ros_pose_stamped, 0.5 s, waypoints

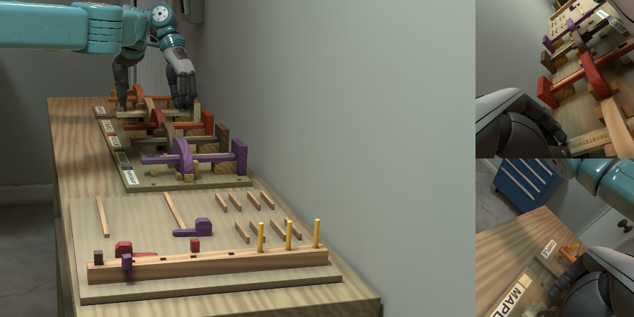R 452 242 80, 0 3 -100, 1 100 3, 11, tips 15 29 125, 15 65 126, 6 44 74. L 594 239 66, 0 0 -100, -36 93 0, 5, tips 15 -37 124, 21 -56 125, 4 -57 125. Base. Camera 220 -1396 424, 30 91 -28, 95 -30 4
right_pose: {position: {x: 0.4523, y: 0.2420, z: 0.0804}, orientation: {x: 0.005, y: 1.000, z: 0.015, w: 0.001}}
right_gripper: {position: 0.0110}
right_thumb: {thumb_x: 0.0153, thumb_y: 0.0285, thumb_z: 0.1247}
right_index: {index_x: 0.0153, index_y: 0.0652, index_z: 0.1258}
right_middle: {middle_x: 0.0065, middle_y: 0.0438, middle_z: 0.0741}
left_pose: {position: {x: 0.5945, y: 0.2394, z: 0.0660}, orientation: {x: 0.184, y: -0.983, z: -0.002, w: 0.000}}
left_gripper: {position: 0.0050}
left_thumb: {thumb_x: 0.0150, thumb_y: -0.0367, thumb_z: 0.1242}
left_index: {index_x: 0.0209, index_y: -0.0562, index_z: 0.1250}
left_middle: {middle_x: 0.0042, middle_y: -0.0571, middle_z: 0.1254}
base: {forward: 0.0000, left: 0.0000, turn_left: 0.000}

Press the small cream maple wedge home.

right_pose: {position: {x: 0.4503, y: 0.2583, z: 0.0840}, orientation: {x: 0.008, y: 1.000, z: 0.015, w: 0.002}}
right_gripper: {position: 0.0114}
right_thumb: {thumb_x: 0.0154, thumb_y: 0.0283, thumb_z: 0.1248}
right_index: {index_x: 0.0152, index_y: 0.0652, index_z: 0.1258}
right_middle: {middle_x: 0.0064, middle_y: 0.0440, middle_z: 0.0738}
left_pose: {position: {x: 0.5940, y: 0.2393, z: 0.0580}, orientation: {x: 0.184, y: -0.983, z: -0.002, w: 0.001}}
left_gripper: {position: 0.0043}
left_thumb: {thumb_x: 0.0151, thumb_y: -0.0365, thumb_z: 0.1242}
left_index: {index_x: 0.0209, index_y: -0.0564, index_z: 0.1250}
left_middle: {middle_x: 0.0042, middle_y: -0.0565, middle_z: 0.1249}
